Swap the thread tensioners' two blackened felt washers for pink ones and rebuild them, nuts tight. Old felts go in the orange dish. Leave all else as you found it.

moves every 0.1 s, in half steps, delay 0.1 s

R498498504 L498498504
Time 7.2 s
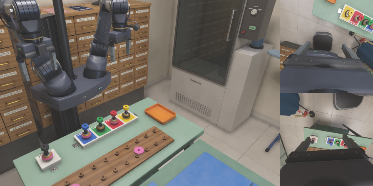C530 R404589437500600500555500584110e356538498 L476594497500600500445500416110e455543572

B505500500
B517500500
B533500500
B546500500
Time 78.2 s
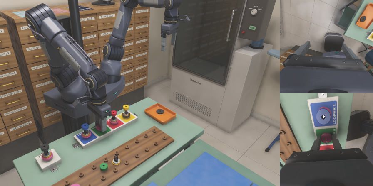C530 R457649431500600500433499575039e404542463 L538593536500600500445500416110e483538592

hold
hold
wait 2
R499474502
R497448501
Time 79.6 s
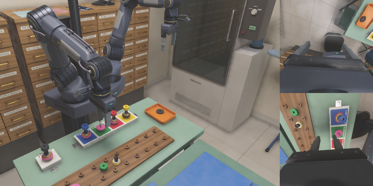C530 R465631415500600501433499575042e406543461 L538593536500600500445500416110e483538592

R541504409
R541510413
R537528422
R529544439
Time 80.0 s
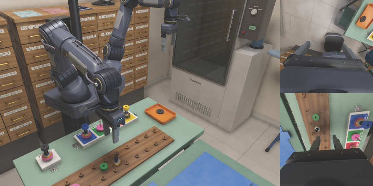C530 R474633395500600501433499575042e419553450 L538593536500600500445500416110e483538592

R518552460
R508548482
R502528496
hold
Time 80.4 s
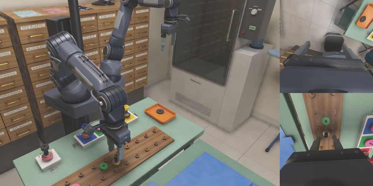C530 R478644388500600501433499575042e426562443 L538593536500600500445500416110e483538592

hold
hold
R499516502
R499532502
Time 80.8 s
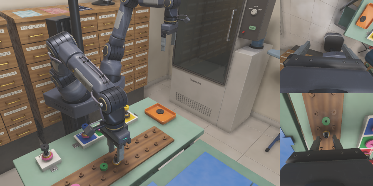C530 R478644388500600500433500575042e426563442 L538593536500600500445500416110e483538592

R497540501
R497534501
R499520502
hold
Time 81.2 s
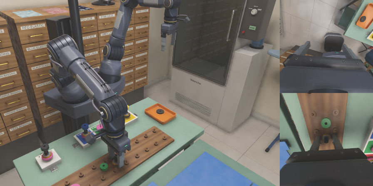C530 R477653388500600500434499575042e427565441 L538593536500600500445500416110e483538592

hold
R499498502498500499478
hold
R499498502500500500500
hold
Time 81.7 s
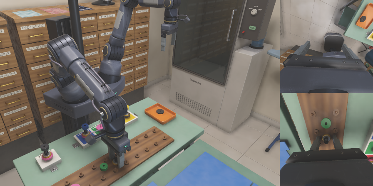C530 R478653387500600499434500575042e427565441 L538593536500600500445500416110e483538592

hold
hold
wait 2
R499476502
R498452504
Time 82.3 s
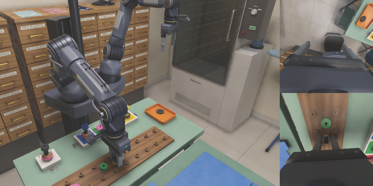C530 R478653387500600500434500575030e427565441 L538593536500600500445500416110e483538592

R498436505
R493432510
R488440523
R484454537
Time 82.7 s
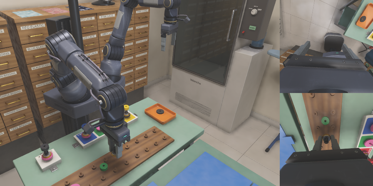C530 R477641388500600500434500575030e425561444 L538593536500600500445500416110e483538592

R475470557e472456538
R466484572
R460494585
R455498592
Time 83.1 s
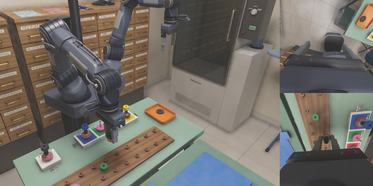C530 R472634400500600500434500575030e418551452 L538593536500600500445500416110e483538592

R453498595
R455500592
R460504585
R466506572
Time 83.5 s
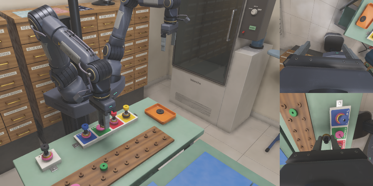C530 R462634419500600499434501575030e405543463 L538593536500600500445500416110e483538592

R477510551
R487512529
R494508513
hold
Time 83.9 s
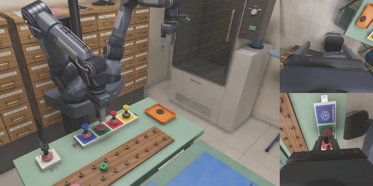C530 R457637431500600500434500575030e399540467 L538593536500600500445500416110e483538592

hold
R497504501
R496510500
R496510500
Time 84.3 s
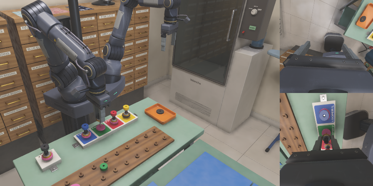C530 R457638431500600500434500575030e399540467 L538593536500600500445500416110e483538592

R498508499
R500508500
R499508502
hold
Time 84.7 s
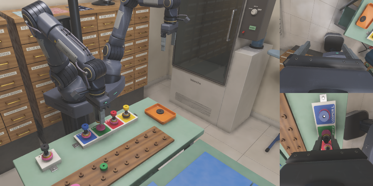C530 R457639431500600500434500575030e400540467 L538593536500600500445500416110e483538592

hold
hold
hold
R499506502
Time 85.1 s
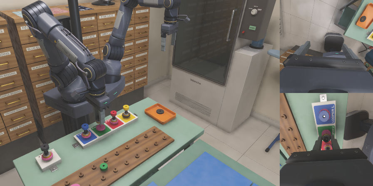C530 R457639431500600500434500575030e400540467 L538594536500600500445500416110e483538592

R501506503
hold
R497498503
R495496502
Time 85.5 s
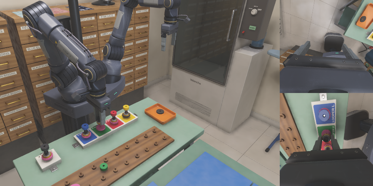C530 R457640431500600500434500575030e400541466 L538593536500600500446500416110e483538592

R494498499
hold
R495498498
R495498496
hold
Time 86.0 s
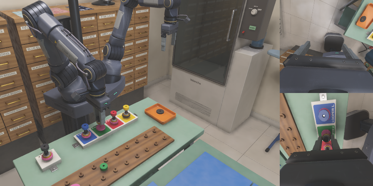C530 R457640431501600500433500575030e400540467 L538593536500600500446500416110e483538592

R497500497
R499500497
R498498499
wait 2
R496498500
hold
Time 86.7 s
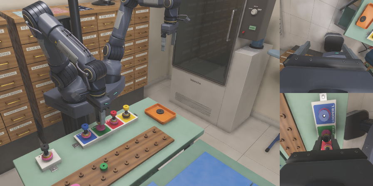C530 R457640431500600500434500575030e400541466 L538593536500600500445500416110e483538592

hold
R496514500
R497528501
R498534499
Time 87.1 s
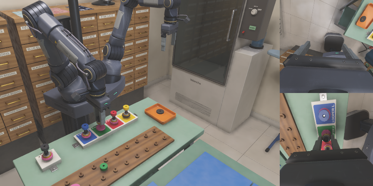C530 R457641431500600500433500575030e400541466 L538593536500600500445500416110e483538592

R498532499500500500512
R497520501
hold
hold
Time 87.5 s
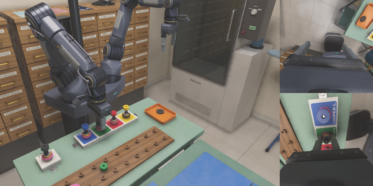C530 R457647431500600500434500575030e403542464 L538593536500600500445500416110e483538592

hold
hold
hold
hold
R499476502
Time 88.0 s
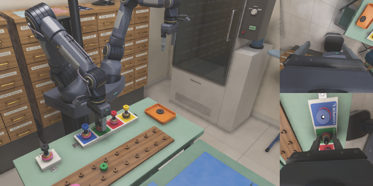C530 R457648431500600500434500575042e403542464 L538593536500600500445500416110e483538592

R499452502
R497438501
R499438497500500500497
R505448474
